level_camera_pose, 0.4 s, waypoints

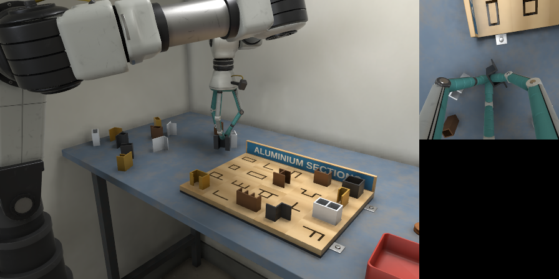R 37 357 988, 0 100 0, -99 0 -16, 0, tips 0 -6 199, 8 4 199, -4 2 199. Base. Camera 1217, -1 35 94, 100 2 0
R509589497500600500401500484000t500500500i500500500m500500500 B500500500

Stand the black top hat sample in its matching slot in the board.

R516577486499600500415499448000t500507497i490494496m510495495
